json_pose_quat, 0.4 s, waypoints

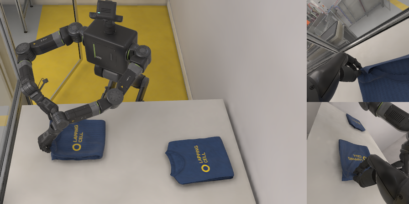R 465 -122 909, -5 11 -99, 10 99 10, 0, tips 14 35 124, 21 50 125, 6 49 126, -13 47 122, -28 49 109. L 658 -30 909, -4 9 -100, -73 68 9, 0, tips 15 -48 122, 25 -57 125, 3 -54 124, -13 -51 122, -27 -53 109. Base. Camera 1373 773 2465, -62 -21 -76, -40 91 8
{"right": {"position": [0.465, -0.122, 0.909], "rotation": [0.028, -0.047, -0.997, -0.053], "gripper": 0.000, "thumb": [0.014, 0.035, 0.124], "index": [0.021, 0.050, 0.125], "middle": [0.006, 0.049, 0.126], "ring": [-0.013, 0.047, 0.122], "little": [-0.028, 0.049, 0.109]}, "left": {"position": [0.658, -0.030, 0.909], "rotation": [0.001, 0.395, -0.917, -0.048], "gripper": 0.000, "thumb": [0.015, -0.048, 0.122], "index": [0.025, -0.057, 0.125], "middle": [0.003, -0.054, 0.124], "ring": [-0.013, -0.051, 0.122], "little": [-0.027, -0.053, 0.109]}, "base": [0.000, 0.000, 0.000]}

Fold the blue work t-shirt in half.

{"right": {"position": [0.472, -0.138, 0.873], "rotation": [0.023, -0.053, -0.997, -0.048], "thumb": [0.019, 0.070, 0.108], "index": [0.018, 0.030, 0.115], "middle": [0.005, 0.038, 0.120], "ring": [-0.013, 0.046, 0.122]}, "left": {"position": [0.665, -0.045, 0.872], "rotation": [-0.001, 0.413, -0.911, -0.018], "thumb": [0.019, -0.074, 0.107], "index": [0.020, -0.040, 0.118], "middle": [0.004, -0.047, 0.120], "little": [-0.028, -0.053, 0.109]}}
